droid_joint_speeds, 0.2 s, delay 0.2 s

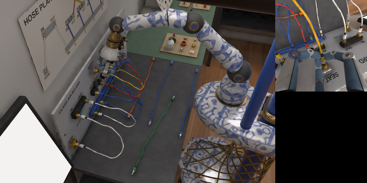R joints -14 41 19 59 2 66 -32, 609 320 1094, 12 34 -93, 49 80 35, 7, tips 0 -10 130, 7 12 132, -9 -4 129. Torso joints 551. Base. Camera -54 1099 2029, 36 -59 -72, -86 -52 -1

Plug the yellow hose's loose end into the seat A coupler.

[-0.03, 0.13, -0.01, -0.23, -0.01, 0.12, 0.00, 1.00, 0.000, 0.000, 0.000, 0.000, 0.000, 0.000, 0.000, 0.000, 0.000, 0.000, 0.000, 0.000, 0.00]
